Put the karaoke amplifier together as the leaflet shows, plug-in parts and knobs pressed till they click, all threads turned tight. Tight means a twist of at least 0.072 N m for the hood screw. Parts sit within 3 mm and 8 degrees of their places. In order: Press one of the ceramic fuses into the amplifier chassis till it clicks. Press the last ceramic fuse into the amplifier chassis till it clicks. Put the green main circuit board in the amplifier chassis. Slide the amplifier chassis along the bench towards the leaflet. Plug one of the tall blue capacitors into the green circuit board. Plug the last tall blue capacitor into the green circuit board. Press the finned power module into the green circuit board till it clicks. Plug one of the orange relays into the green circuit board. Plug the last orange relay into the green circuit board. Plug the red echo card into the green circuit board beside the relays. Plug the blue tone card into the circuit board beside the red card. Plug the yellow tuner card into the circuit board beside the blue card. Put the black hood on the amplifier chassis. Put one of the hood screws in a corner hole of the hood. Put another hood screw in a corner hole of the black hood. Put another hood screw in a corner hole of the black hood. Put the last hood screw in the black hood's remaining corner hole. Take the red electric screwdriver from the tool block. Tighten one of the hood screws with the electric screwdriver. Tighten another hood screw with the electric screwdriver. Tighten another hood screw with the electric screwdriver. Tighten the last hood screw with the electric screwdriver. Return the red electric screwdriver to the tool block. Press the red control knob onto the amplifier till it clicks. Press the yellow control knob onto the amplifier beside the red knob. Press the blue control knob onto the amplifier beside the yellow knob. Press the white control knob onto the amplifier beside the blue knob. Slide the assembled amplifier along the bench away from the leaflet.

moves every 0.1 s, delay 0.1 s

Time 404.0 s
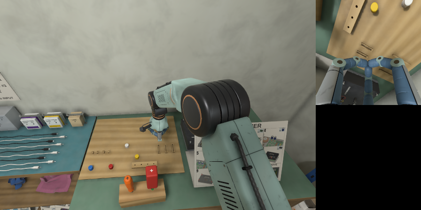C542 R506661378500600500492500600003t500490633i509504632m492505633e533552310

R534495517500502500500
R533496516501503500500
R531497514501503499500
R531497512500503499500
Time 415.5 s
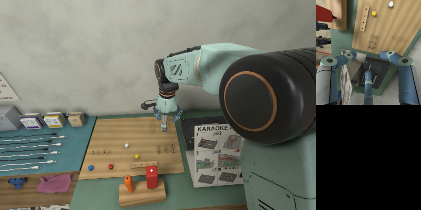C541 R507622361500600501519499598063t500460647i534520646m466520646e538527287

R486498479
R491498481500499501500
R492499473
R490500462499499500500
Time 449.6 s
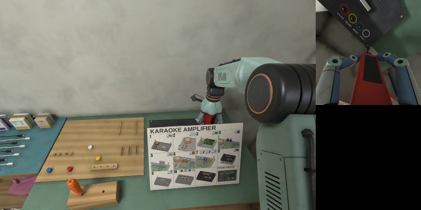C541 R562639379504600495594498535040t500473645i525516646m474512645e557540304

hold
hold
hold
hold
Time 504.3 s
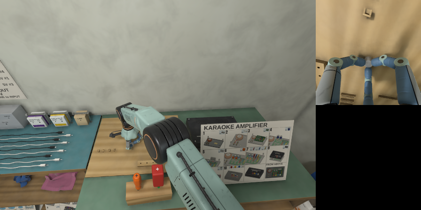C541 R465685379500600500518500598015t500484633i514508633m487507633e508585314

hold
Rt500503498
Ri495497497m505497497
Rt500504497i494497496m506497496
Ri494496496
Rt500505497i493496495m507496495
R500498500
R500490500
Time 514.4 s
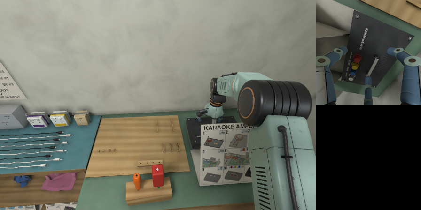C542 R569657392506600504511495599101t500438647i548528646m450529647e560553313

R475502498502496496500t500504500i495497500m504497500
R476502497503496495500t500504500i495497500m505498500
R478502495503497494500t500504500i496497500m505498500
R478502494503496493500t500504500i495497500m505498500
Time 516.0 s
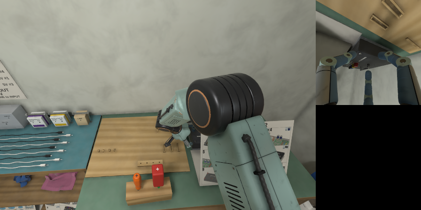C541 R541664375554576535478472594056t500461647i529516647m468518647e529547305

R505510488501498493500t500505500i496498500m504497500
R509510488501498494500t500505500i496498500m504498500
R511509489501498495500t500505500i496498500m505498500
R511508491t500505500i496498500m504498500
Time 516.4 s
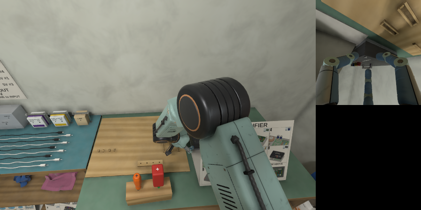C542 R544667370560571538473473593046t500467647i525514647m473516647e527549306

R510507494500499498500t500505500i496498500m504498500
R510506495t500505500i496498500m504497500
R508505495500500499500t500505500i496498500m504498500
R505503496t500505500i496497500m504498500
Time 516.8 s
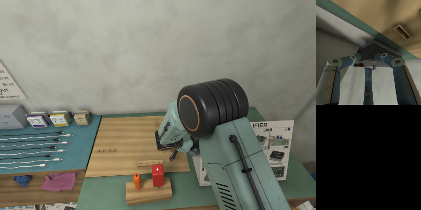C542 R548670368561569539471474592035t500473647i520512647m477513647e528550307

Rt500505500i496497500m504498500
Rt500505500i496497500m504497500
Rt500505500i496498500m504497500
Rt500505500i495498500m504497500
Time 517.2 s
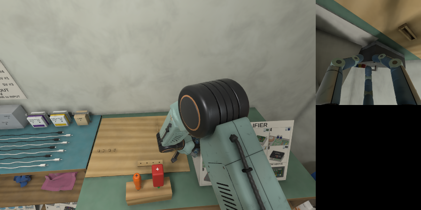C542 R549671367561569539471474592024t500479647i516509647m482510647e528550307

Rt500505500i495498500m505498500
Rt500505500i495497500m505498500
Rt500505500i495497500m505498500
Rt500505500i495497500m505497500
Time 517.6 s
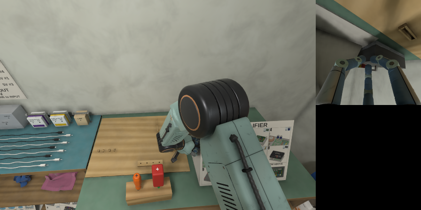C542 R549671367561569539471474592010t500486647i510506647m488507647e528550307

Rt500505500i495497500m505497500
Rt500505500i495497500m505497500
R501502501t500505500m505497500
R505506502t500505500m505497499
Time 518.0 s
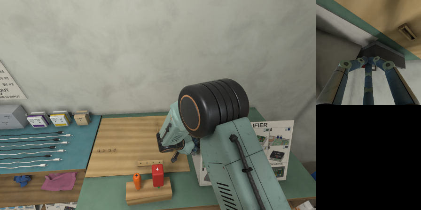C542 R549671367561569539471474592001t500491647i506504648m492505647e528551307

R508510504t500505497i492495495m507496495
R509511504t500505497i493496496m507496496
R508509504
R504505505t500505498
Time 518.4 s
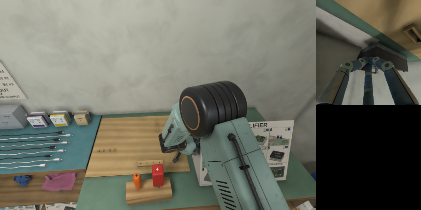C542 R552675369562569539471474592000t500492647i506503648m493504647e530554310

R501502506
R500501507
R500501508500501500500
R501501510t500506497i494500497
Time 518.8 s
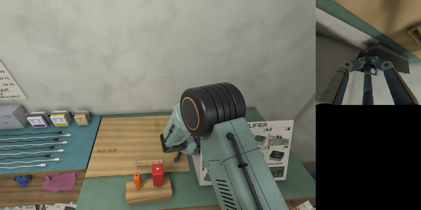C541 R553676371562569539472474592000t500490648i506500647m493501647e530555311

R501501512500501500500t500506497
R501501514500502500500i494503497
R501502516500503500500t500507496m506502498
R501502518501503500500
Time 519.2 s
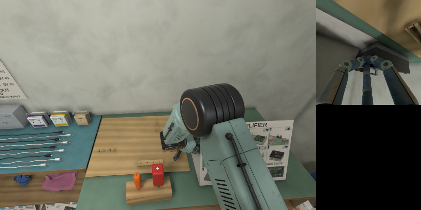C541 R553675373563569537474474593002t500488649i507497646m493498646e530556313

R502501518501503500500i494505498
R502501518500503500500
R502501517500502500500t500508496i494506498m505504498
R503501514
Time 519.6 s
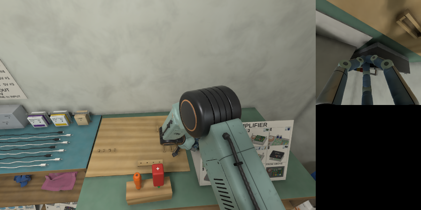C541 R553676377564569534478474594003t500487648i507496646m494497646e530559314

Rt500507497i494507499
Rt500507497
Rm504504499
hold
R503501508500502500500t500506497m504505499
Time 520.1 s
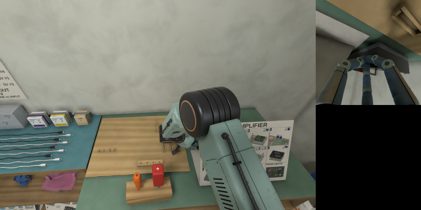C541 R553676378564569534478474594002t500487648i508497645m494498645e530559314

R503501514500503500500
R503501519501504500500
R503501522501504500500
R504501523500504500500t500506497m503505500
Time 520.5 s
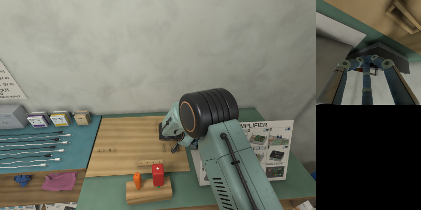C541 R553676381565569532481474595003t500487648i508495645m495497644e530562316

R503501523500504500500i494508499m503506500
R503502523501505500500
R503502523501505500500i495509499
R504501523501504500500t500506497
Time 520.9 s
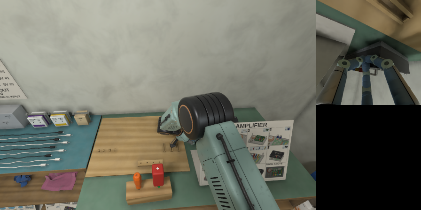C541 R552676388567569528487474596004t500486648i508495645m494496643e530567318

R504501523501504500500
R505501523500505500500
R505502523500505500500m502508501
R505502520
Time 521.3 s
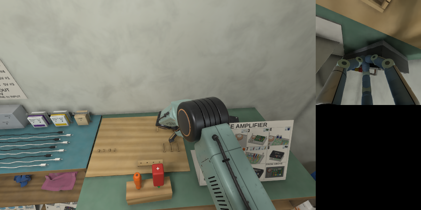C541 R552675394569569524492474596004t500486647i508495644m495496643e530573321

R504502515501502500500t500506497
hold
R504501507i495509500
Rt500505498m502509502
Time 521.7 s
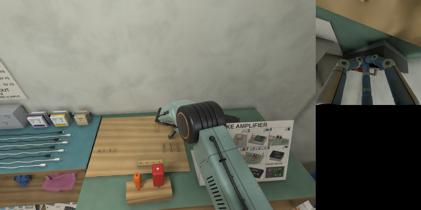C541 R552676397569569523494474596003t500486647i508496644m495496643e530575321

R504501506
Rt500504498
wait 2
Ri494508500m501509501
hold
Rt500504498
R504501505m501509502
R504500501
R504499495
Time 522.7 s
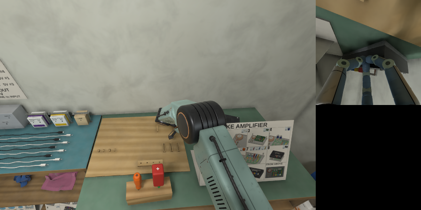C541 R553676396569569523494474596001t500487646i508498645m495498642e530574321

R504498491
R502497489t500502499
R496492491500501502500t500515491i480491485m518493487
R489487494500502505500t500528480i467483466m531484468
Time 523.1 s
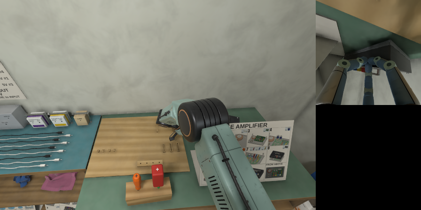C542 R553674391568569523495473596000t500492644i505504645m494504644e530570318

R486482495501503507500t500495503i502503502m495505503
R485479496501504507500t500492504i504504502m493506503
R487481496500504506500i504503502m493506503
R488485497500504506500t500487502i513508501m487508502
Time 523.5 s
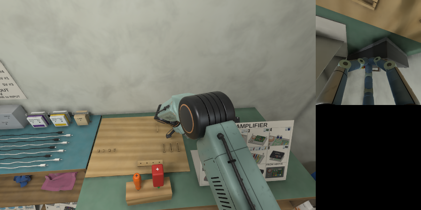C542 R547667390563575521502472596006t500489646i507506646m490508645e530562315

R489485499501505509500t500479501i522512501m480511501
R488482499502508512500t500471500i529516500m474514500
R488480499502510515500t500467500i532517500m470516500
R488479499501510517500t500465499i533518499m468517499
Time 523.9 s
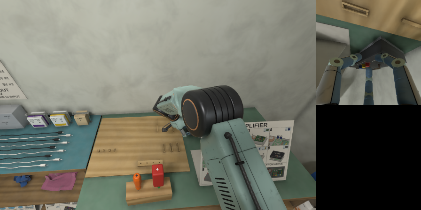C542 R541659389550585516518471594069t500457647i536522647m464523647e532555311

R490479500500509518500t500464499i533518499m467518499
R491478501498509518500t500470499i526515499m474515499
R492479501497508518500t500483499m485508499
R492480501496507518500i506503499
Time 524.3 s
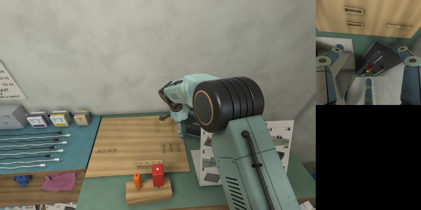C541 R536651388531595510535479591142t500419647i569541647m430541647e538548309

R495481501496506516500i501500500
R496483501496506516500t500501500
R496485502496504514500i499499500m501499500
R497488501496503511500
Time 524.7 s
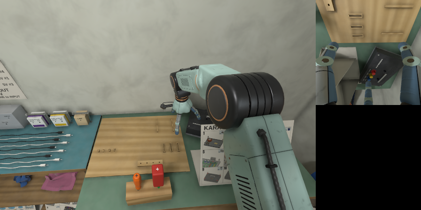C542 R533643389508600503546494588142t500417646i572542647m428542646e544546308

R499494500498502507500
hold
hold
hold
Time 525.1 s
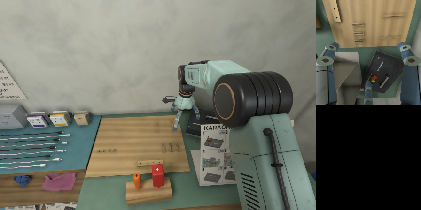C542 R532640389500600501548500588142t500418647i571541647m429541646e545546308

hold
hold
hold
hold
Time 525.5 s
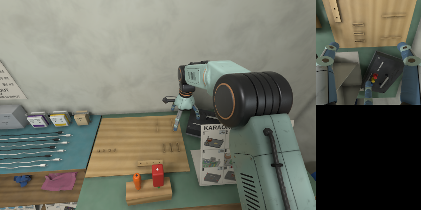C542 R532640389500600501548500588142t500418647i571541647m429541646e545546308

hold
hold
hold
hold
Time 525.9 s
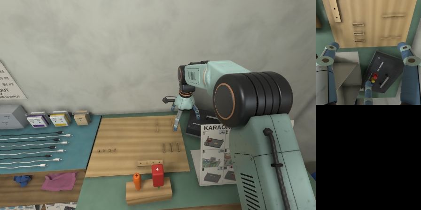C542 R532640389500600501548500588142t500418647i571541647m429541646e545546308

done
